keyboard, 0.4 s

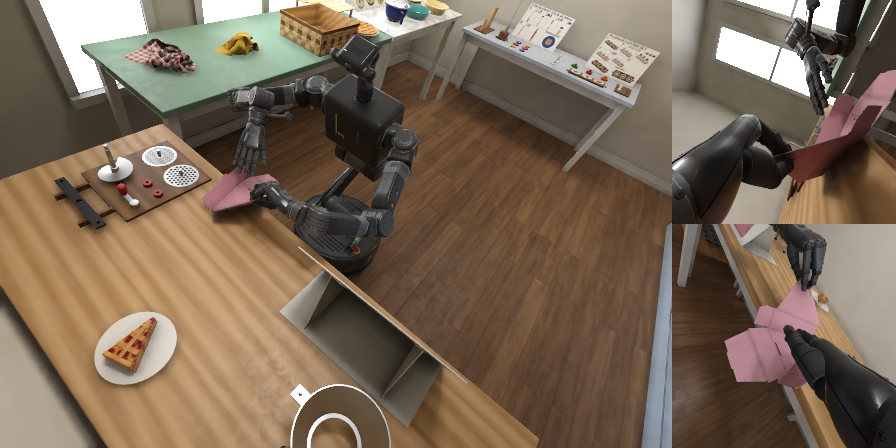R -155 810 946, -9 99 -9, -4 -10 -99, 30, tips 55 104 74, 27 143 97, 5 154 102, -18 145 98, -40 121 88. L -113 746 705, -79 60 13, 36 63 -69, 0, tips 16 -40 123, 24 -50 126, 6 -50 124, -10 -40 59, -21 -40 53. Base. Camera 1676, 14 75 65, 98 -18 0

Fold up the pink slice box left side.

R> d28 r9 w14 k2 e11 l11 index 0 1 -3 L> a22 r5 s12 k4 l2 index 0 1 -1 ring 0 -1 -1 little -1 -2 -3
